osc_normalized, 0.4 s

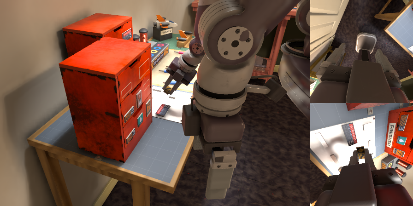R 414 -394 92, 42 -25 -87, 79 -37 49, 22. L 411 156 271, 0 0 -100, 0 -100 0, 94. Base. Camera 514 440 591, -4 -83 -56, -100 6 -1

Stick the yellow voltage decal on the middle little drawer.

[-0.054, 0.312, 0.251, -0.111, -0.412, 0.020, 0.75, 0.000, 0.000, 0.000, 0.000, 0.000, 0.000, -1.00, 0.000, 0.000, 0.000]
